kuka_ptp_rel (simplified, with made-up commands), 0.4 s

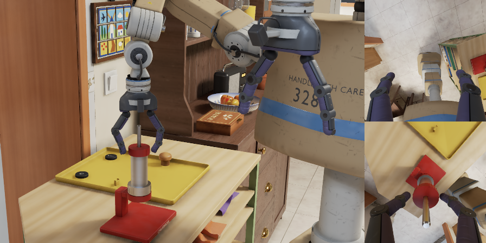R joints -16 120 7 133 -62 13 -5, 251 -433 214, 0 1 -100, -84 54 0, 62, tips 0 -39 146, 0 39 147. L joints 150 -12 -141 71 -40 74 -89, 404 68 434, 0 0 -100, 0 -100 0, 126, tips 0 75 146, 0 -74 147. Torso joints 638. Base. Camera 1030 451 633, -70 -66 -28, -69 72 2

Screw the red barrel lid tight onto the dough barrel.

R: PTP_REL {A1 -0.22, A2 1.12, A3 -0.94, A4 -0.24, A5 1.45, A6 0.21, A7 -45.35}
R: GRIP(61.6)
